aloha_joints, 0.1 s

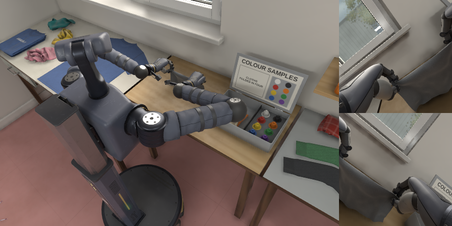R joints 81 37 -104 120 2 -80 101, 575 -89 113, 55 3 -84, 84 2 55, 0, tips 16 42 122, 23 56 124, 6 55 124, -10 42 56, -22 42 51. L joints 90 43 -115 120 1 -68 107, 584 118 111, 54 -8 -84, -83 8 -55, 0, tips 17 -44 122, 23 -57 124, 7 -56 124, -10 -43 56, -22 -42 51. Torso joints 601. Base. Camera -259 -649 1006, 47 47 -75, 61 -79 -11
[1.570, 0.749, -2.001, 2.103, 0.011, -1.187, 1.867, 0.00, 0.017, -0.044, 0.122, 0.023, -0.057, 0.124, 0.007, -0.056, 0.124, -0.010, -0.043, 0.056, -0.022, -0.042, 0.051, 1.417, 0.652, -1.819, 2.101, 0.035, -1.395, 1.766, 0.00, 0.016, 0.042, 0.122, 0.023, 0.056, 0.124, 0.006, 0.055, 0.124, -0.010, 0.042, 0.056, -0.022, 0.042, 0.051, 0.601, 0.000, 0.000, 0.000]

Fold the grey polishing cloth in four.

[1.567, 0.742, -2.016, 2.086, -0.083, -1.200, 1.915, 0.00, 0.019, -0.065, 0.112, 0.022, -0.046, 0.120, 0.006, -0.045, 0.119, -0.010, -0.043, 0.056, -0.021, -0.041, 0.051, 1.408, 0.643, -1.823, 2.082, -0.043, -1.409, 1.783, 0.00, 0.018, 0.058, 0.116, 0.022, 0.049, 0.122, 0.006, 0.048, 0.120, -0.010, 0.043, 0.056, -0.022, 0.042, 0.051, 0.600, 0.000, 0.000, 0.000]
